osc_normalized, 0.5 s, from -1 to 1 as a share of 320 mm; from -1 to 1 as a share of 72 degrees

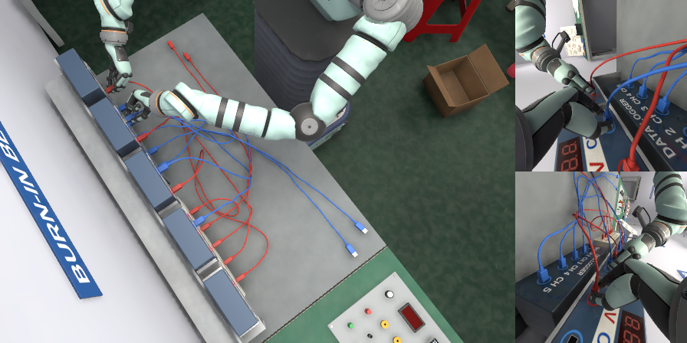R 637 -99 163, 76 6 -65, -8 100 0, 0, tips 14 31 104, 14 49 105, 6 38 53. L 639 5 163, 76 -5 -65, 4 100 -3, 1, tips 16 -30 104, 14 -51 105, 6 -38 53. Base. Camera 607 510 1094, -16 -20 -97, -81 58 1

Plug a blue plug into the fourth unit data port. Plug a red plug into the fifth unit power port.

[0.012, -0.002, 0.000, 0.000, 0.000, 0.000, 0.99, 0.000, 0.000, 0.000, 0.000, 0.000, 0.000, 0.000, 0.000, 0.000, 0.014, 0.001, 0.001, 0.000, 0.000, 0.000, 0.99, 0.000, 0.000, 0.000, 0.000, 0.000, 0.000, 0.000, 0.000, 0.000, -0.001, 0.000, 0.000]
